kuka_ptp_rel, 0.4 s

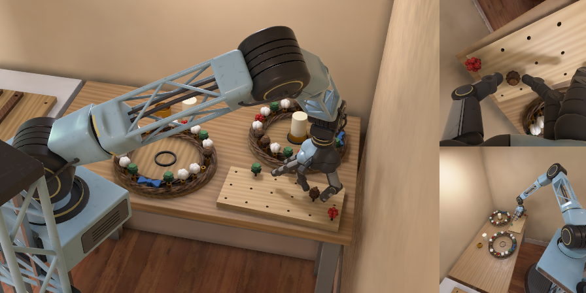R joints 52 62 37 92 -51 44 -74, 697 -328 69, -1 0 -100, 12 99 0, 38, tips 0 -32 175, 30 123 158, 0 29 178, -30 124 157. Torso joints 623. Base. Camera -499 -821 1271, 63 44 -64, 57 -82 1

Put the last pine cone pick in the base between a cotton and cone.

PTP_REL {A1 -0.04, A2 0.13, A3 -0.08, A4 -0.09, A5 -0.05, A6 -0.06, A7 -0.01}
GRIP(30.8)
SET_thumb({thumb_x 0.0, thumb_y 4.2, thumb_z 0.0})
SET_middle({middle_x 0.0, middle_y -3.5, middle_z 0.0})
